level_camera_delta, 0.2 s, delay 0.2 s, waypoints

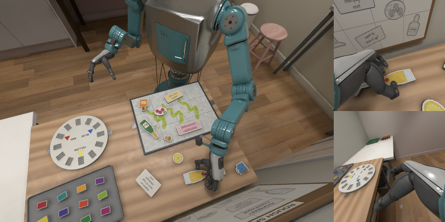R -308 584 481, 10 59 -80, -99 9 -5, 96, tips 15 -12 123, 21 106 124, 4 106 125. L 150 655 41, -46 86 -20, -42 -1 91, 34, tips 15 -13 110, 15 -80 111, 6 -44 74. Base. Camera 676, 2 89 46, 100 -2 0

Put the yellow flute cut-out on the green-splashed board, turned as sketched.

R499500500 L494514505500520500499t500500500i499500500m500500501 B500500500
